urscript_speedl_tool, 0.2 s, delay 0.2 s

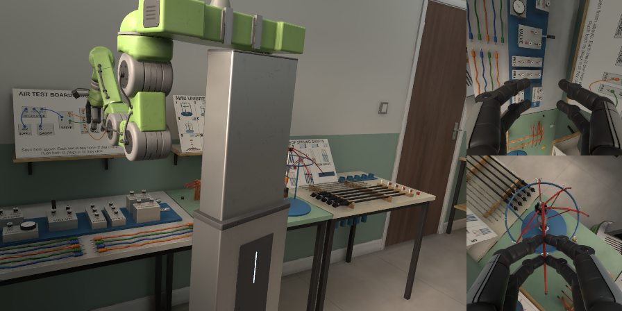R 195 251 1776, 45 88 -14, -32 1 -95, 0, tips 18 -7 146, 18 7 146, -18 8 146, -18 -7 146. L -498 219 1342, -21 93 31, -53 -37 76, 40, tips 18 28 147, 18 -28 146, -18 -28 147, -18 28 146. Base. Camera 639, 2 22 98, 100 -7 0

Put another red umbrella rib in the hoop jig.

speedl(in_tool([-0.035, -0.001, 0.157, 0.01, -0.01, -0.02]), a=5) # right
rq_move(255) # right
set_thumb([0.000, 0.000, 0.000]) # right
set_index([0.000, 0.000, 0.000]) # right
set_middle([0.000, 0.000, 0.000]) # right
set_ring([0.000, 0.000, 0.000]) # right
speedl(in_tool([0.000, 0.000, 0.000, 0.00, 0.00, 0.00]), a=5) # left
rq_move(174) # left
set_thumb([0.000, 0.000, 0.000]) # left
set_index([0.000, 0.000, 0.000]) # left
set_middle([0.000, 0.000, 0.000]) # left
set_ring([0.000, 0.000, 0.000]) # left
set_base([0.000, 0.000, 0.00])
